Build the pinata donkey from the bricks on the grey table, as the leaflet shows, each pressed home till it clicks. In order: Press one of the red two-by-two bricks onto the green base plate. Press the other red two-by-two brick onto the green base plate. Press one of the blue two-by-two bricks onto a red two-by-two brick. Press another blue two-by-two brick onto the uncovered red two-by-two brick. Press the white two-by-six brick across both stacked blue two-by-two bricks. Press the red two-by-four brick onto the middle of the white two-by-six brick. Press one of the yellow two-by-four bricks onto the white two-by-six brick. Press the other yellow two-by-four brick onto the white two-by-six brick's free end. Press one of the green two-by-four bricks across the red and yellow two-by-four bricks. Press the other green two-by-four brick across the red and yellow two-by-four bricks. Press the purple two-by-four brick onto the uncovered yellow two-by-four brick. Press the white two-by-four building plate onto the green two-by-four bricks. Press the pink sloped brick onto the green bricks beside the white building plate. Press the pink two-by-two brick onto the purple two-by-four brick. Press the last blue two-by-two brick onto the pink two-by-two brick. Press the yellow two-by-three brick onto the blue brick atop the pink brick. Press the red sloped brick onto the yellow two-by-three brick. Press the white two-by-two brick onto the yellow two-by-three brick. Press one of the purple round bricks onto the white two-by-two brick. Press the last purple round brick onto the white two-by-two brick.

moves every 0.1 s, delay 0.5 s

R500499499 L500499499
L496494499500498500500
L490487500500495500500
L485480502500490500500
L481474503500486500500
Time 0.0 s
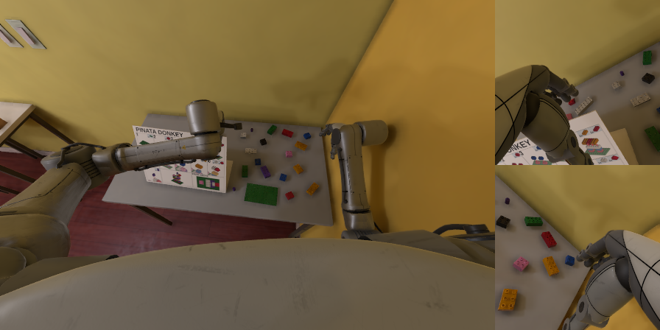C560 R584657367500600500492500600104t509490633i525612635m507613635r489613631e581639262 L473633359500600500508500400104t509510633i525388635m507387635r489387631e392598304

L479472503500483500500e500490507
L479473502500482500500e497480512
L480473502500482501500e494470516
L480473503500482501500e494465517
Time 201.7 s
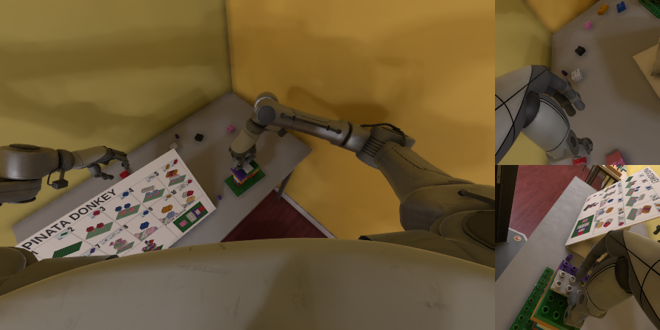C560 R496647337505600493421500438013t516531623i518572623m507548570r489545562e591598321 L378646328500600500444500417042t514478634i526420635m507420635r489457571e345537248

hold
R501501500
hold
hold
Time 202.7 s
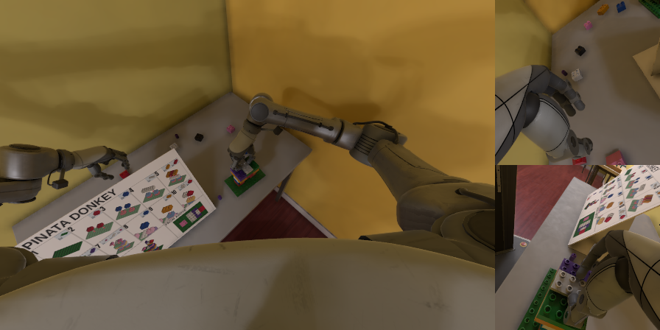C560 R496650337511599487420501440013t516531623i518572623m507548570r489545562e587598323 L378647328500600500444500417042t514478634i526420635m507420635r489457571e345537248

R501496499t499493500i499505500m500499505r500499504
R501494500t499492500i499507500m500499507r500499506
R505492502503500502500i499505500m500499508r500498507
R510493504506500505500m500500505r500499505
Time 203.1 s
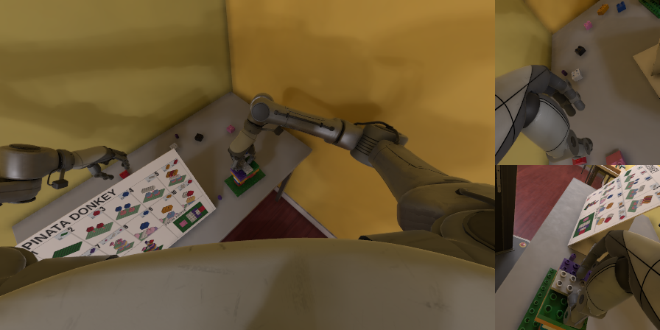C560 R496650336510599487420500440014t516530623i518573623m507548570r489545562e587598322 L378646328500600500444500417042t514478634i526420635m507420635r489457571e345536248

R514497505508500507500m500500503r500499504
R515501506509500507500m500500502r500500502
R511505504506500504500
R505507502503500502500
R502507500
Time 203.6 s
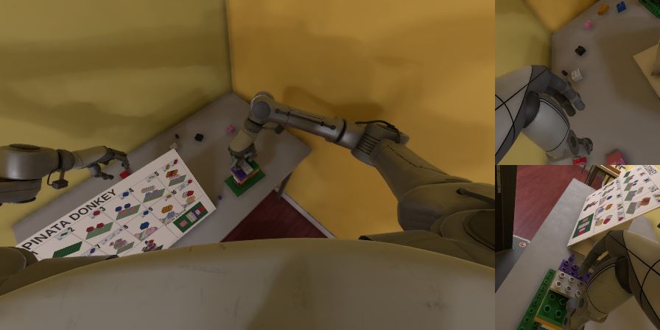C560 R497648337509599489420500440024t515523623i517579623m507547576r489544567e589598322 L378647328500600500444500417042t514478634i526420635m507420635r489457571e345536248

R501507499
R501509499
R502511500i499501502
R503512500
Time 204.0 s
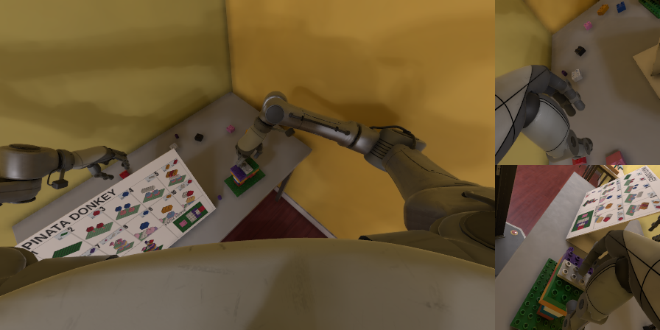C560 R501648340501600499420500440025t515522622i517580623m507547580r489543571e596598318 L378646328500600500444500417042t514478634i526420635m507420635r489457571e344536248

R502513500i499503504
R502515500
R503516500i498505507
R504516500i498507508
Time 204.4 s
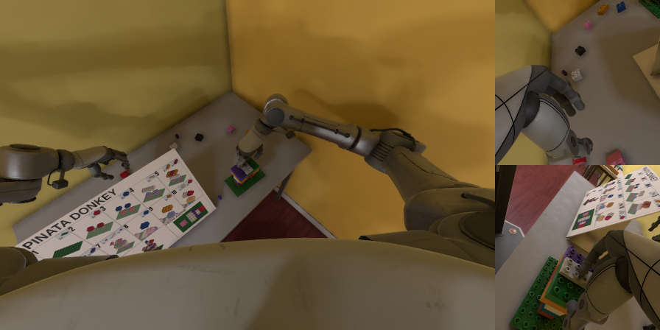C560 R501650341499600500420499440025t515522622i517578621m507547580r489543571e596600318 L378647328500600500444500417042t514478634i526420635m507420635r489457571e345537249

Ri497508509
Ri497510509
hold
R504514501i497511509 Lt500501500i500499500
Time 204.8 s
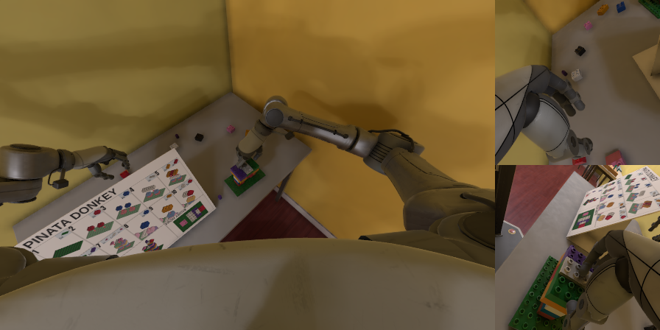C560 R501651341498600499420498440024t515522622i518576619m507547580r489543571e596600318 L378647329500600500444500417042t514478634i526420635m507420635r489457571e345537249

R504502501
R505489500
R506483499501502498500i498510506 L499499498500503500500
R510480497501505499500i499505501 L498500495501507501500
R525484492501509499500i501496497 L497500492502511502500
R541492489501513500500i501494496 L497501492502515502500
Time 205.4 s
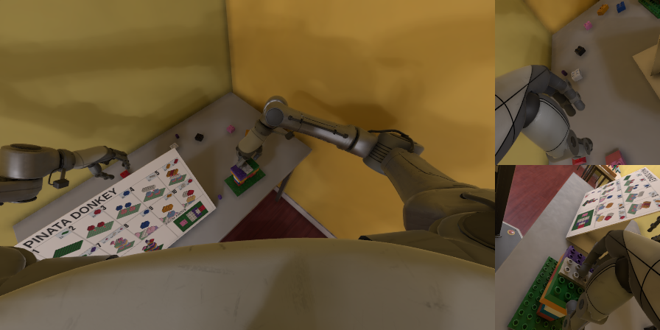C560 R501651341498600499420497440023t515522623i518575620m507547580r489543571e596600318 L378647329500600500444500417042t514478634i526420635m507420635r489457571e345537250

R549502488500517500500i501495496 L497502493502517502500
R549509489500518500500 L497503494501518501500
R545513490500518500500i500499499 L496503495501518501500
R542514491500518500500 L495504495502518502500
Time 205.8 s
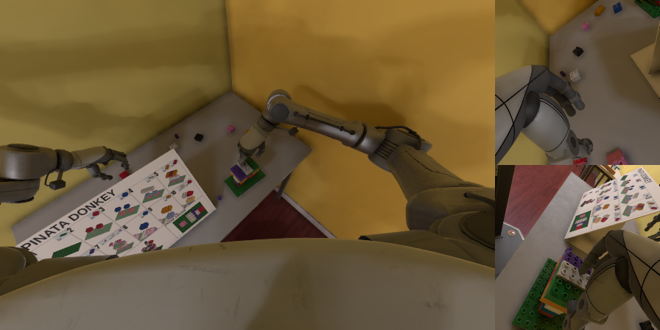C560 R503645340500600499418499442029t515522623i515586628m507547580r489543571e599597317 L377647327499600500440500420043t514479634i526420635m507420635r489457571e345536247

R540514491500518500500 L496504495502518502500
R539514490500518500500 L497503495502518501500
R538515491500518500500 L498503495502518501500
R538516491500519500500e520496459 L498504495502518501500
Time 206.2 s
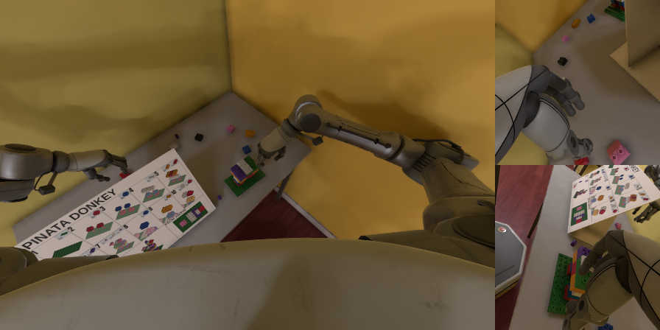C560 R521645336500600500407500462026t515522623i517580624m507547580r489543571e618595304 L375648325497600503422500437043t514479634i526420635m507420635r489457571e344538249

R538516491500518500500e518496459 L498504496502518501500
R538515491500518500500 L497504496502518501500
R539516491500518499500 L497504496503518500500
R540517491500518499500 L498504497503518500500
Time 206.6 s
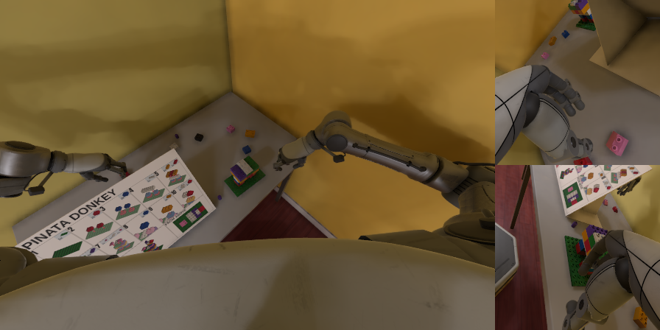C560 R539650333500600500401500489026t515522623i517580624m507547580r489543571e633593285 L373650323497600507408500460043t514479634i526420635m507420635r489457571e344540251

R541518490500518500500 L498505497502518500500
R543519490501518500500 L498505497502518500500
R544521490501518499500 L499506497502518500500
R543520490500516499500 L499506497502518500500
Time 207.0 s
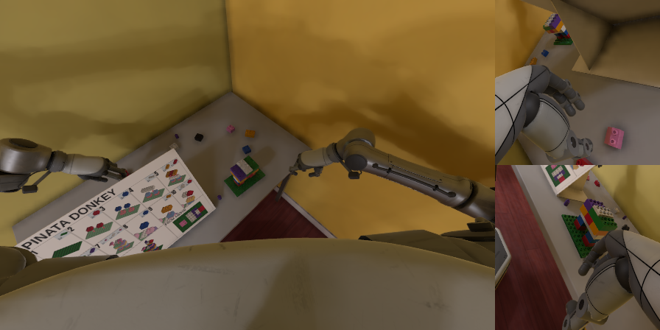C560 R555657329499600500401499516026t515522623i517580624m507547580r489543571e641590268 L372652322498599512401500486043t514479634i526420635m507420635r489457571e345542254

R536516492500512500500 L499507498502518500500
R526511494501508500500 L498507498502518500500
R514506496 L499507499502517499500
R505502498500501499500 L499507499502516499500
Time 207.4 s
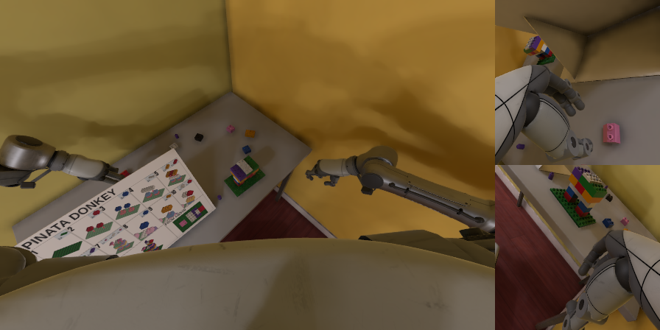C560 R572665326499600500409499542026t515522623i517580624m507547580r489543571e646586252 L371654321502599516401500513043t514479634i526420635m507420635r489457571e345546258

L499507499502513499500e504507514
L500505499501509500500
L500502499500505500500
hold
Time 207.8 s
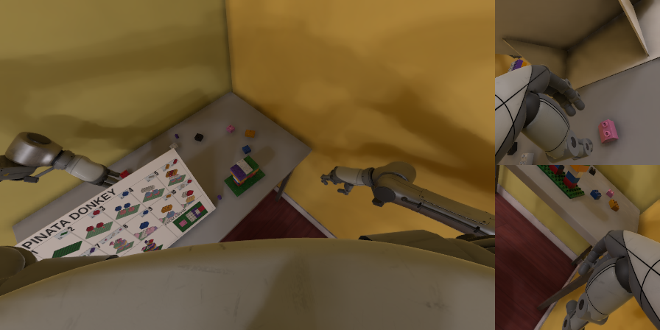C560 R587672323499600500419499558026t515522623i517580624m507547580r489543571e648583242 L370657320508598518408500539043t514479634i526420635m507420635r489457571e346550263

hold
hold
hold
hold
